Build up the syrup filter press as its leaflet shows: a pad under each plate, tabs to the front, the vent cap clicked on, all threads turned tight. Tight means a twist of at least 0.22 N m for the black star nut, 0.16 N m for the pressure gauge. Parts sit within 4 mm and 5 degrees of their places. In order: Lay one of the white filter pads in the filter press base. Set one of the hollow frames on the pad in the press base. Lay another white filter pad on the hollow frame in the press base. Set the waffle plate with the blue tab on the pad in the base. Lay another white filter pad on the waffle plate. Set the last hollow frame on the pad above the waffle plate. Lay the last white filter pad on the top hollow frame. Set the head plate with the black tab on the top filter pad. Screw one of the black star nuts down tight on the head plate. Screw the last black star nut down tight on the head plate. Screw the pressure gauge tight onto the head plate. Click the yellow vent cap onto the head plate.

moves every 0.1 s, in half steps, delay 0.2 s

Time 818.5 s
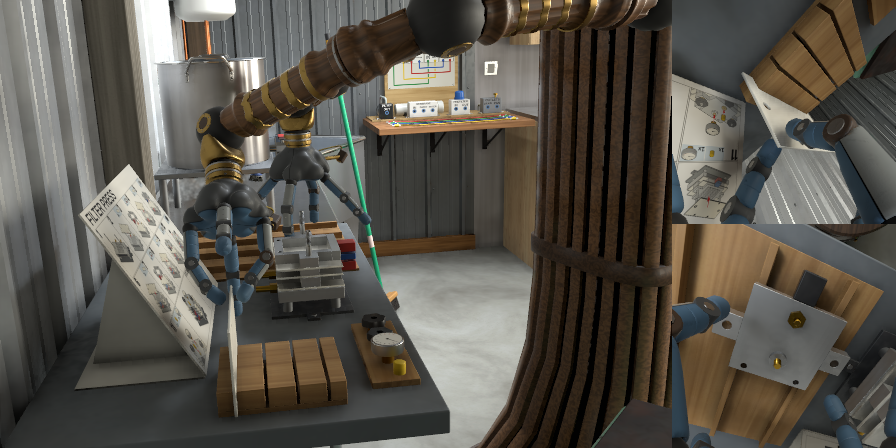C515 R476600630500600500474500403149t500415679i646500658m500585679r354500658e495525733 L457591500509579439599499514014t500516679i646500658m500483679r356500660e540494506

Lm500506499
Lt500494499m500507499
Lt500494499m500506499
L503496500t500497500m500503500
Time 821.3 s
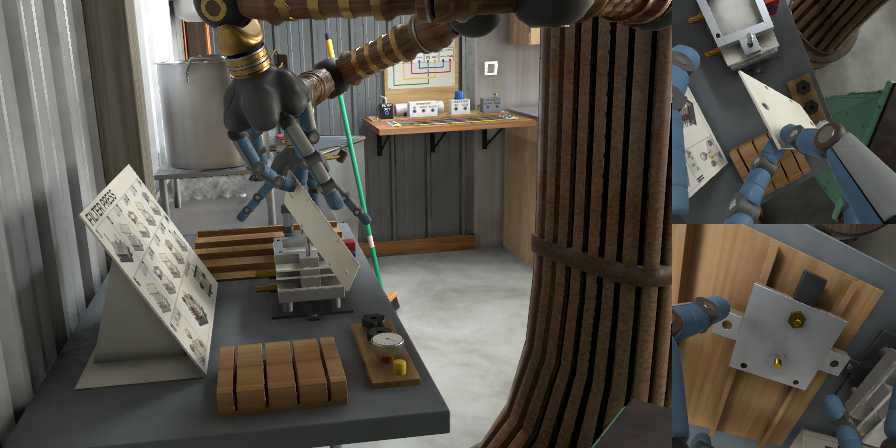C515 R476600630500600500474500403149t500415679i646500658m500585679r354500658e495525733 L483550514525591534580461546000t500508678i616500677m500491678r379500675e568486475

L527506532544462481500
L524512535544462481500
L523516536542460483500
L520520537539458483500e561584487
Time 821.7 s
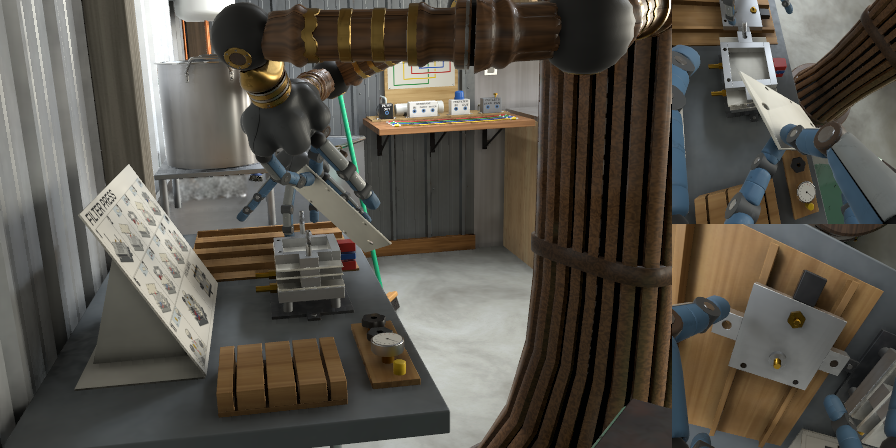C515 R476600630500600500474500403149t500415679i646500658m500585679r354500658e495525733 L489550522522570568559435548000t500508678i616500677m500491678r379500675e577500469

L519522538538456484500
L519524538535454487500
L519526538535452490500
L517526539534452491500e602600510
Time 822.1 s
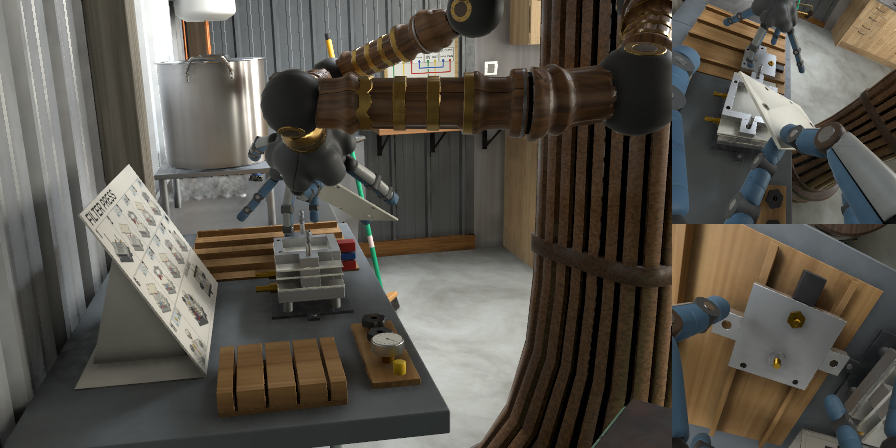C515 R476600630500600500474500403149t500415679i646500658m500585679r354500658e495525733 L492554531503546589535416542000t500508678i616500677m500491678r379500675e592518466

L517528539532450493500e608596518
L517528539531450491500e612598531
L517530539530448493500e611598544
L516532541527448495500e611590552
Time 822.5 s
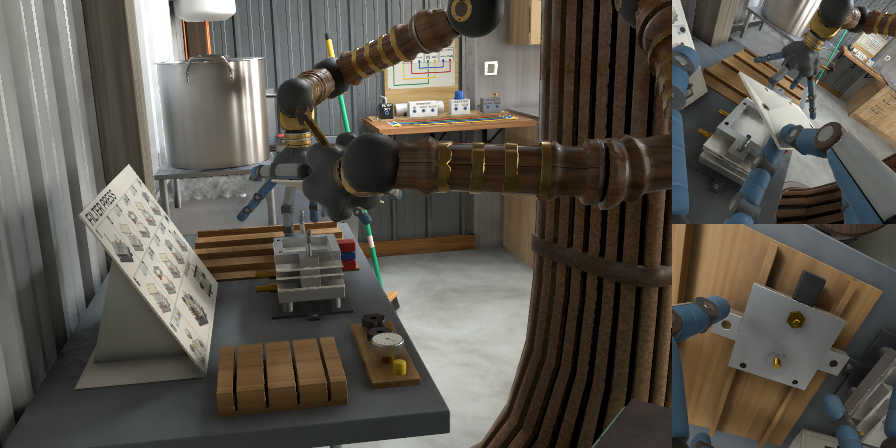C515 R476600630500600500474500403149t500415679i646500658m500585679r354500658e495525733 L494559540471524593515405529000t500508678i616500677m500491678r379500675e615540467

L516534541527448495500e607584562
L515538542527448495500e600576569
L515546539523450497500e587566571
L513550535518456498500e570556571
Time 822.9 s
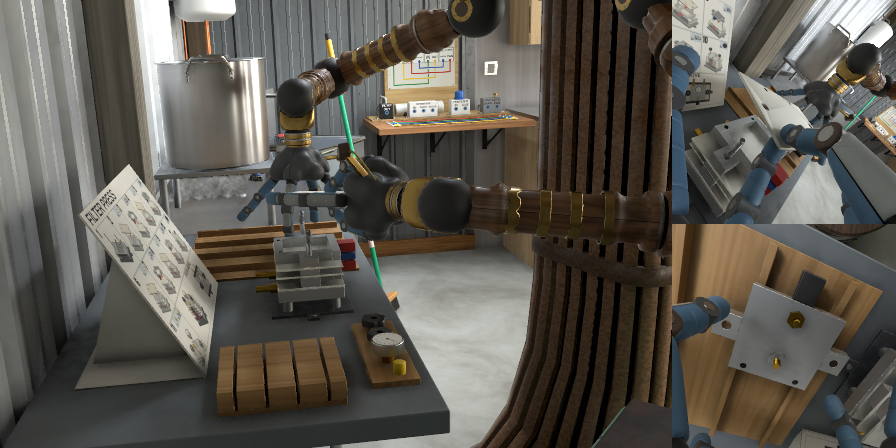C515 R476600630500600500474500403149t500415679i646500658m500585679r354500658e495525733 L496566548438508578502401511000t500508678i616500677m500491678r379500675e640559478

L509548523513472498500e540544559
L504542510e515532542
L501526501e500516520
L501508499500500500500e496502501
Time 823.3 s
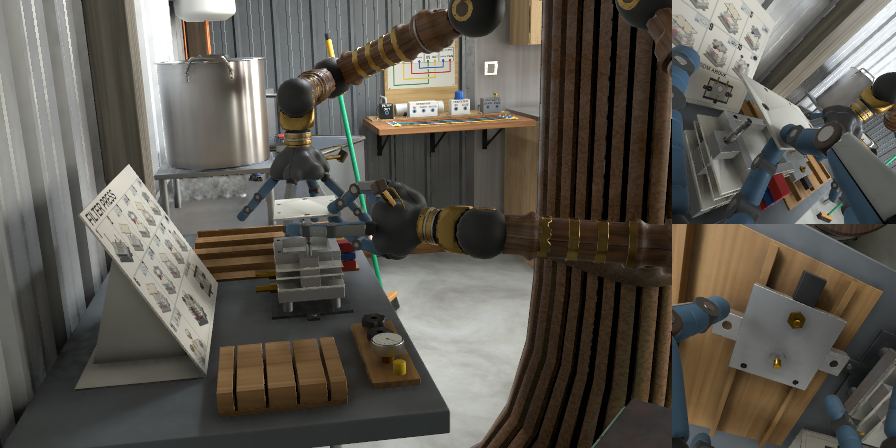C515 R476600630500600500474500403149t500415679i646500658m500585679r354500658e495525733 L497576554419500558499400499000t500508678i616500677m500491678r379500675e656572493

L503500500e497498494
Le496498496
hold
hold
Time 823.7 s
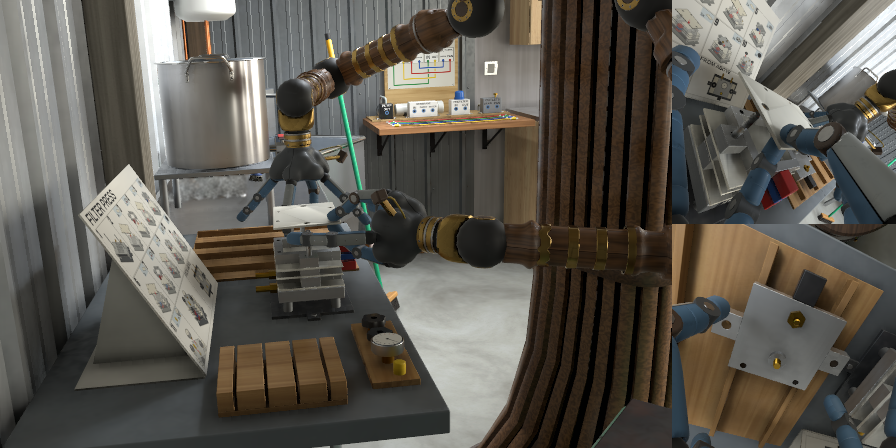C515 R476600630500600500474500403149t500415679i646500658m500585679r354500658e495525733 L497579554419500558499400499000t500508678i616500677m500491678r379500675e657574496

L503506500501498501500
L503512500504496504500
L501514501504496504500
L501514501
